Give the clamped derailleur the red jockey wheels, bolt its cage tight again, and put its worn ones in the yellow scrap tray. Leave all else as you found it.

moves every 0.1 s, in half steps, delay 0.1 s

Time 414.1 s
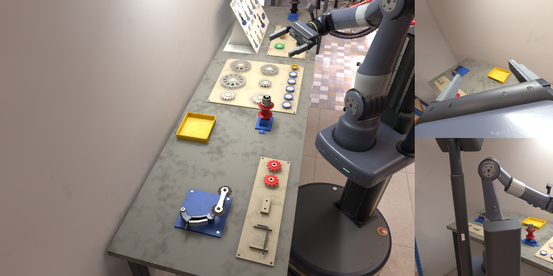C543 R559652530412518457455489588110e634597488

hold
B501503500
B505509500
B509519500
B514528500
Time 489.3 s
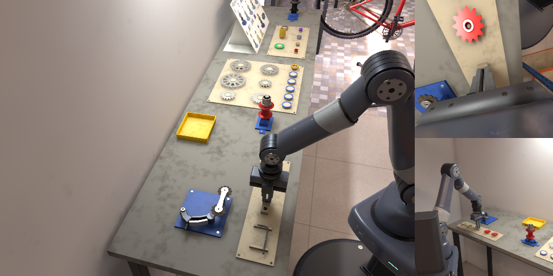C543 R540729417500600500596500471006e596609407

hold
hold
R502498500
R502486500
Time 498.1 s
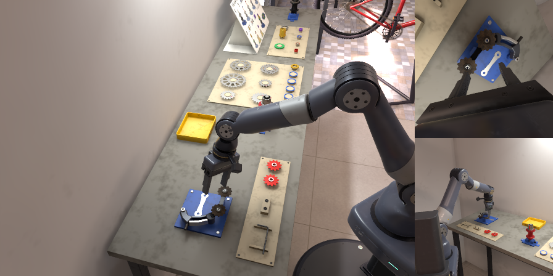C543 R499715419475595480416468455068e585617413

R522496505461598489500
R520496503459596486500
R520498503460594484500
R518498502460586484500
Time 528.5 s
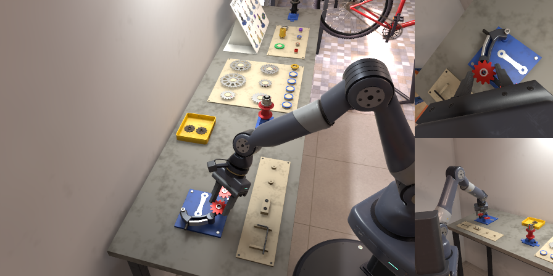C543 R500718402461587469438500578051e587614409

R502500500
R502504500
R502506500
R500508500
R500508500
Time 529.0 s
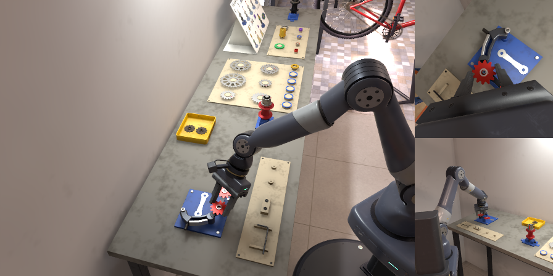C543 R500720402461587469438500578051e586615409

R502508500
R502508500
R502508500
R502508500
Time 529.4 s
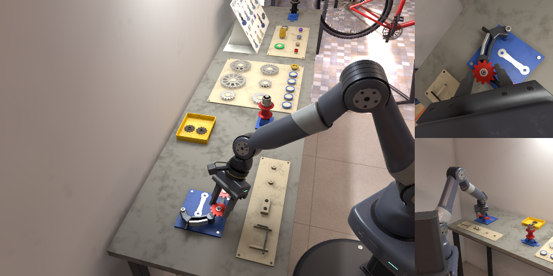C543 R500722402461587469438500578051e585616409

R502508500
hold
hold
R500500500500500500500
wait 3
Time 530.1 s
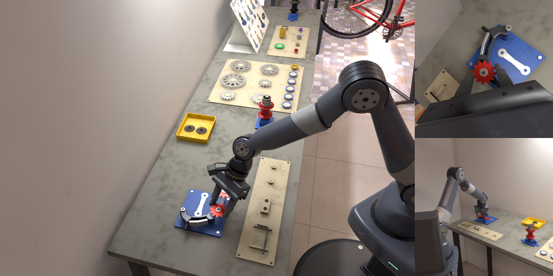C543 R500722402461587469438500578051e585616409

R502500500500500500513
hold
hold
hold
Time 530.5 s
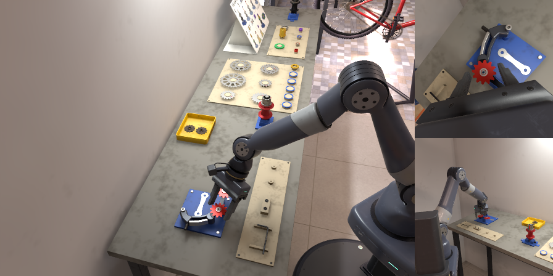C543 R500722402461587469438500578064e585616409

R502488500502498500500
R502468502504492501500
R497458504511476506466
R490472511529444512500
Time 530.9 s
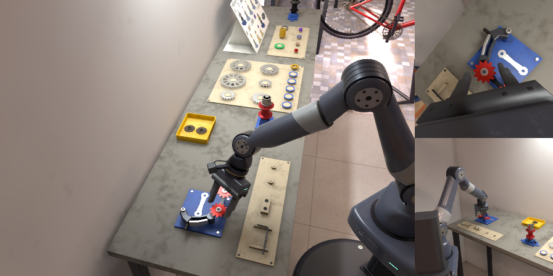C543 R500717403462587469431496573062e587614409

R486494514540418516500
R484502516544406516500
R486504516544402516500
R486504516540402516500
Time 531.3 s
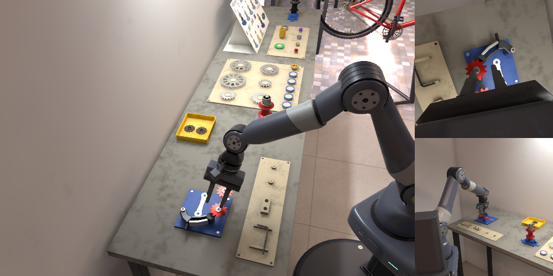C543 R496716406470592476405471510030e584617409

R486504516537402513500
R484502516537400511500
R484502516535396509500
R486504516531396506500
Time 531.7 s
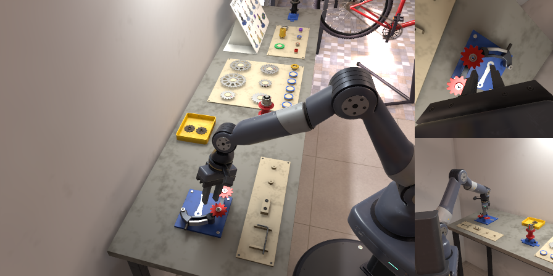C543 R493717409478596482429471436030e579621409

R486504516529396506500
R486502516527398506500
R486502516526396504500
R486502516524394501500
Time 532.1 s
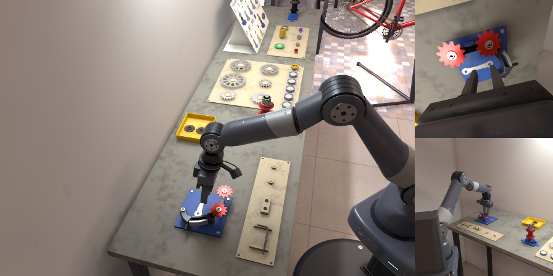C543 R489718413486598488498488401030e573626409

R486504514520394499500
R486506514519394496500
R490514513517396494500
R497524508513404494500
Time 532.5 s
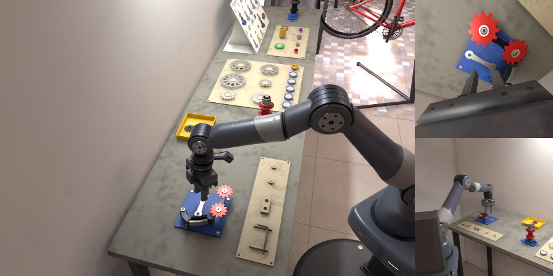C543 R486721416496600496575500434030e568633408

R502530502511414493500
R504526501507434495500
R504516501505456497500
R504506503502478498500
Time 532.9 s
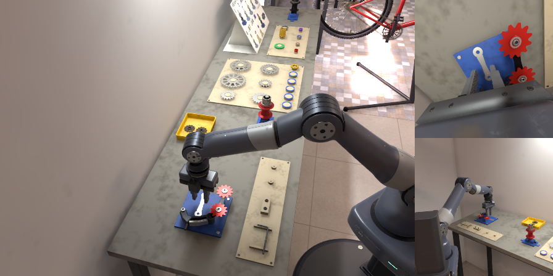C543 R486726416500600500596500472030e564637408

hold
R502498500
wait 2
R502510498500500500491
R502520498
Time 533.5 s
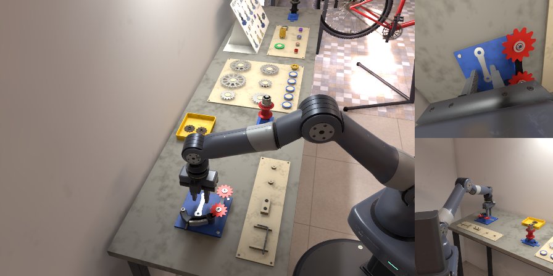C543 R486726416500600500596500473030e564637408

R502522498
R500516500
hold
R502502500
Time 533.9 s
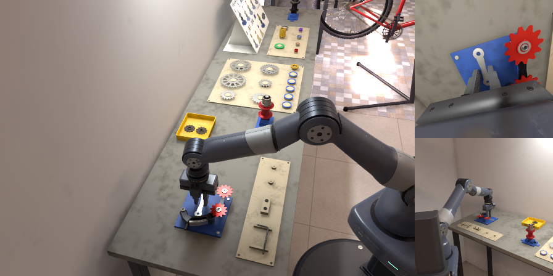C543 R486731416500600500596500473021e563639408

hold
hold
hold
R502502500
R502506500
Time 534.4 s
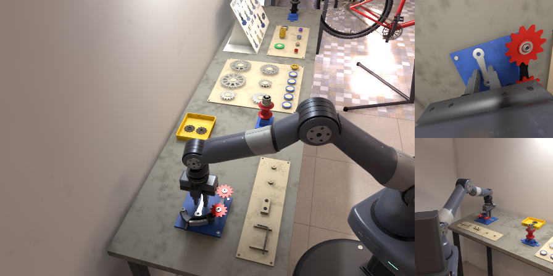C543 R486731416500600500596500473021e563639408

R502508500
R502508500
R502508500
R502498500
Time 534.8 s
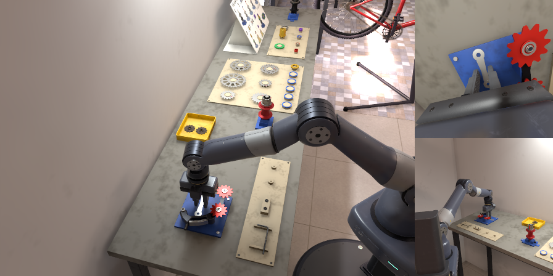C543 R486732416500600500596500473021e562640408

hold
hold
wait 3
R502498498500500500479
hold
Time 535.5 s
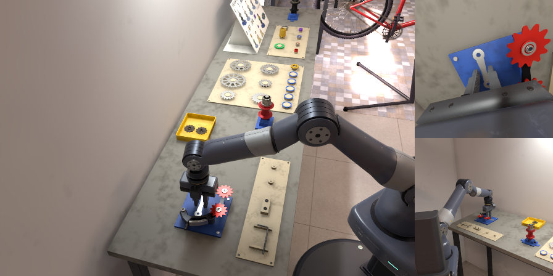C543 R486732416500600500596500473021e562640408

hold
hold
hold
hold
R502476500
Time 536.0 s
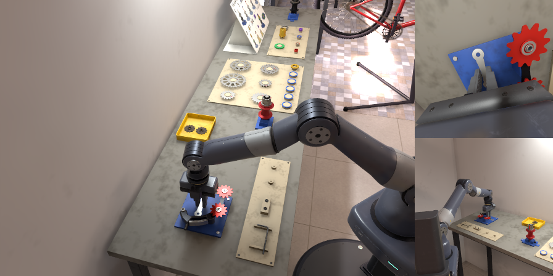C543 R486732416501600500596499473013e562640408

R502452500
R504430501
R512422498
R540438489
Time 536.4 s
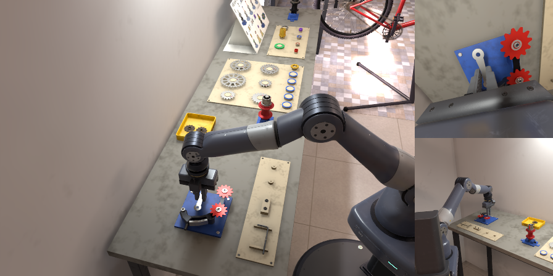C543 R487720416500600500596500473013e566634407

R567464481
R571484481
R563494484
R540508489
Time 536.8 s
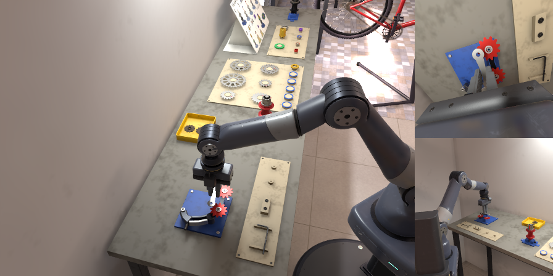C543 R501715412500600500596500473013e577622405

R521518495
R508514499
R502504500
hold
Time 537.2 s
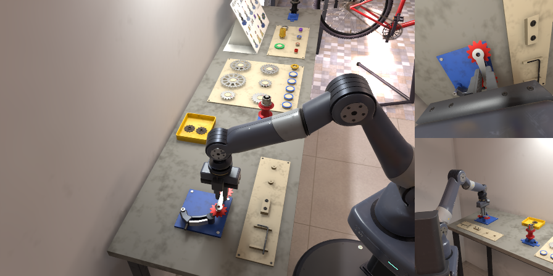C543 R503718411500600500596500473013e578621405

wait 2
R502500500
R502502498500502502500
R500504498
R500504498
R502506500
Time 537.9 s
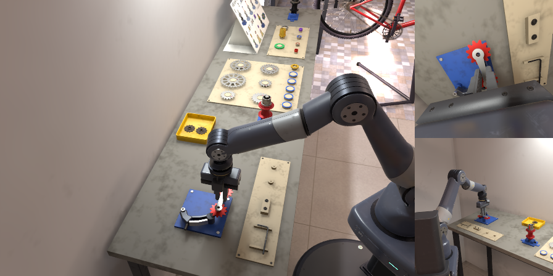C543 R503719411500600500596500472013e578621405

R502508500
R502508500
R502508500
R502498500
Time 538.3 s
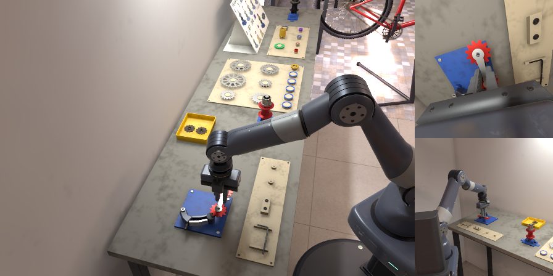C543 R503720411500600500596500472013e577622405

hold
hold
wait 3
R502502500
R502506500
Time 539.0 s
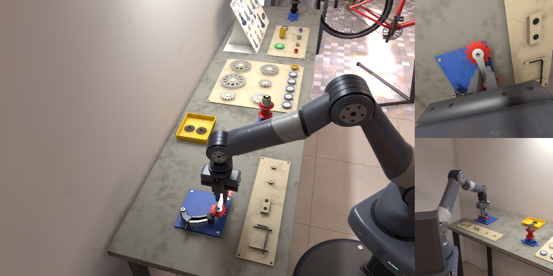C543 R503720411500600500596500472013e577622405

R502504502500498500500
R502504500500496500500
hold
hold
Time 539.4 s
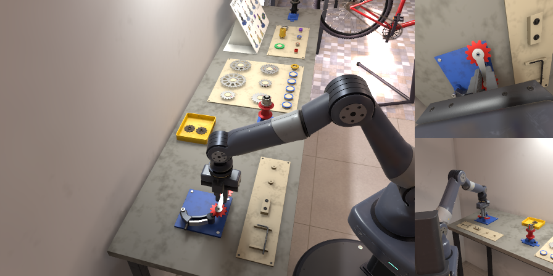C543 R503720411499600500596501473013e577622405

hold
R500506500500500500500
R500506500500502500500
R500506500500504500500
R502506500
R502506500500500500500
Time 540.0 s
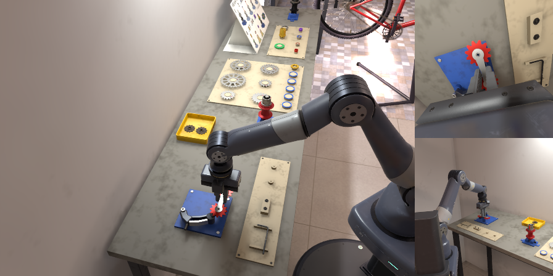C543 R503720411499600500596501472013e577622405

hold
R502506500500498500500
hold
R502506500500500498521
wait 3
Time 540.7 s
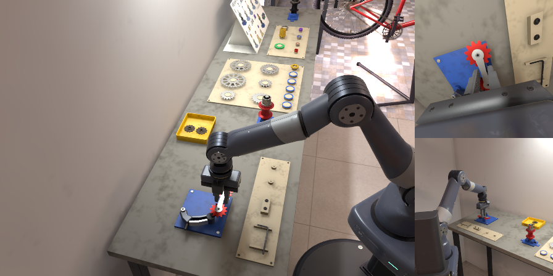C543 R503721411500600500596500472034e577622405

R502494500
R502484500
R500474502
R502472502
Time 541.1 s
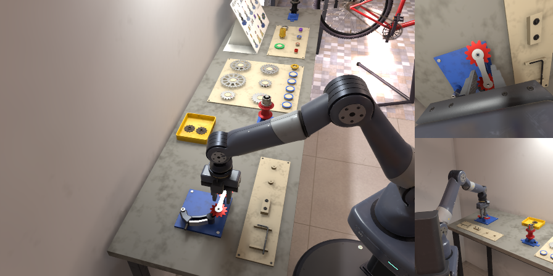C543 R503719411500600500596500472034e578621405

R502476500
R502484500
hold
hold
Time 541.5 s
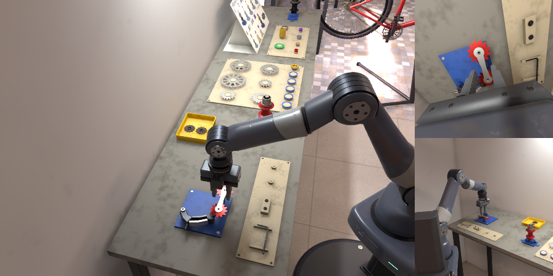C543 R503715411500600500596500472034e579620405

hold
hold
R526502504500500502482
R552504507
R577504511
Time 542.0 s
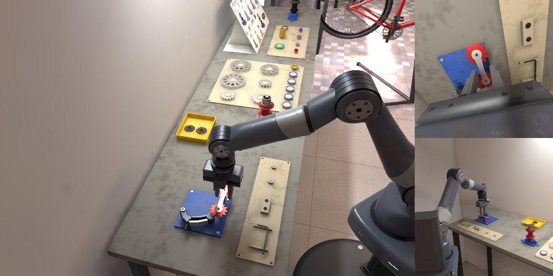C543 R510716412499600500596501472016e583617405

R591506512
R601508514
R601512514
R583524511
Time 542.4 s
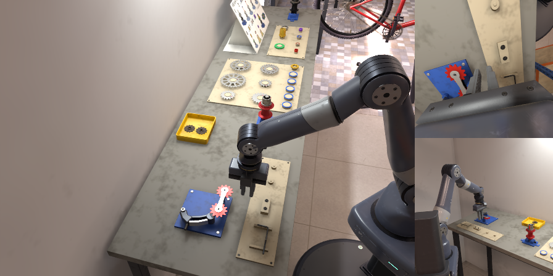C543 R531719415499600500596501472016e596609405

R563534509
R544534506
R530526504
R516514502
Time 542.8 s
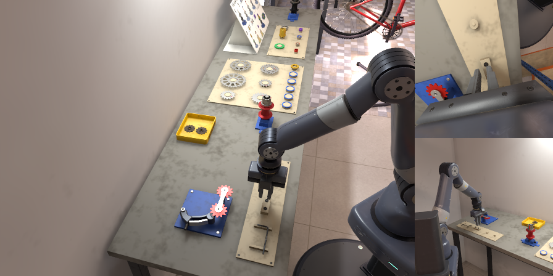C543 R540725417499600500596501472016e599607406

hold
hold
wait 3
R502502502
R502506502
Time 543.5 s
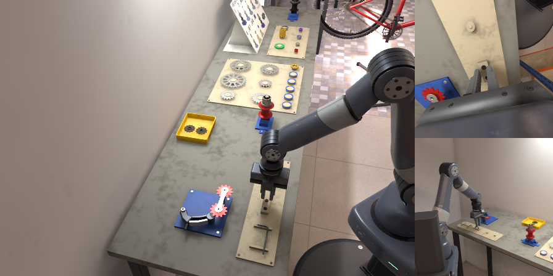C543 R540725417499600500596501472016e598607406

R502508500
R500510500
R500510500
R502510500
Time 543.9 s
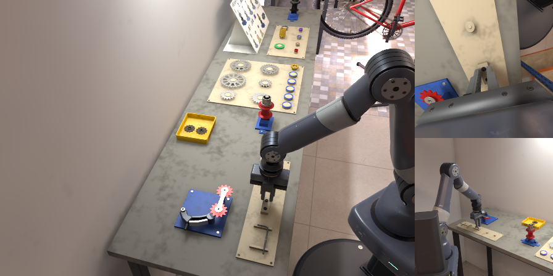C543 R540728417499600500596501472016e597608407

R502510500
R502510500
R500510500
R500508500
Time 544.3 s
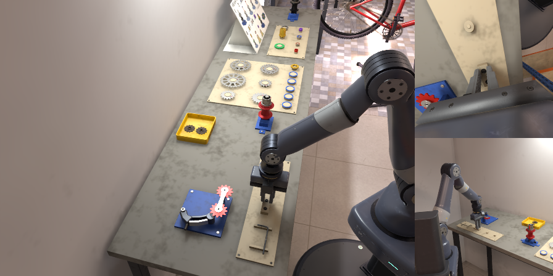C543 R540730417499600500596501472016e596609407

R500500500
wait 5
R502498500
R502496500500500498484
hold
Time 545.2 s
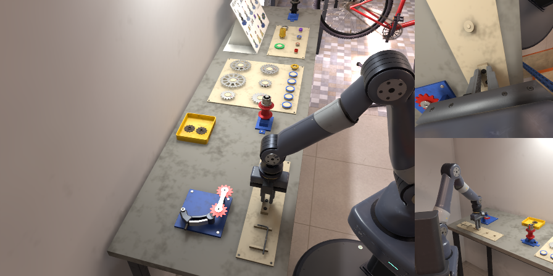C543 R540729417500600500596500472012e596609407

hold
hold
R500500500
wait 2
R500494500
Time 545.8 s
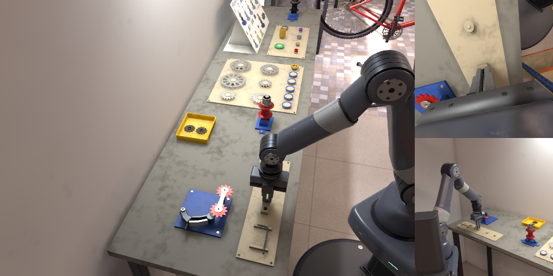C543 R540729417500600500596500472006e596609407

R500488500
R500470500500498502500
R494456501500490500500
R473448504498458500500
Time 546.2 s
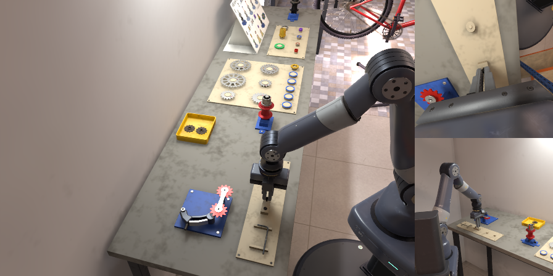C543 R539723417500600500597500475006e599607406

R453450506498426500500
R438454508500408500500
R432462507500404500500
R426476508500402500500
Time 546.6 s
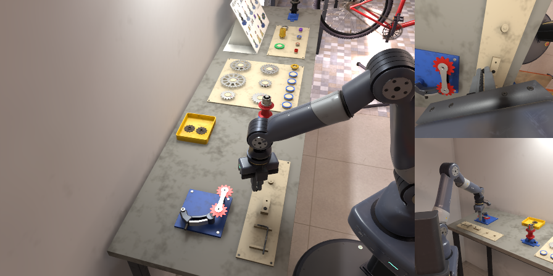C543 R527714418500600500593500536006e596608407

R422488508500404500500
R428498506500418500500
R437500505500430500500
R453500506500446502500
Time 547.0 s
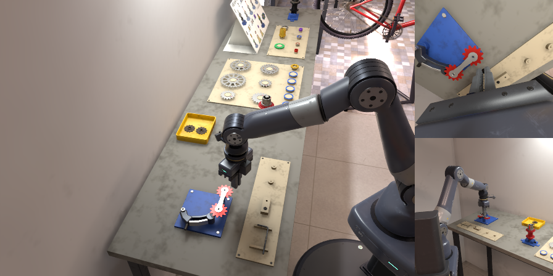C543 R512712420501600500555500584006e585615408

R467500504500462502500
R486500502500480500500
R496498501
R502498500
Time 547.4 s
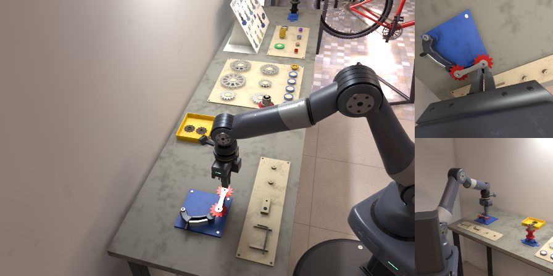C543 R507712420500600500538500592006e582618408

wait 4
R500500502
R498504502
R495508503
R494508503
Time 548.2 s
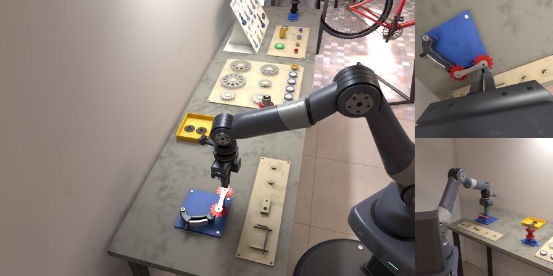C543 R506713420500600500539500592006e581619408

R498508502
R502508500
R502508500
R500508500
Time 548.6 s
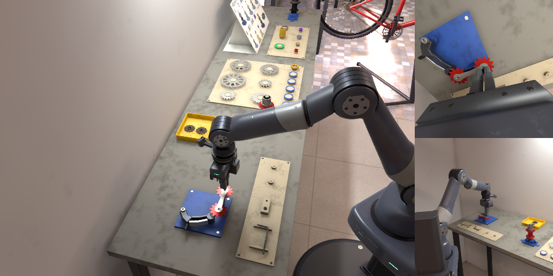C543 R506715421500600500539500592006e580620409

R502510500
R502510500
R502508500
R502508500
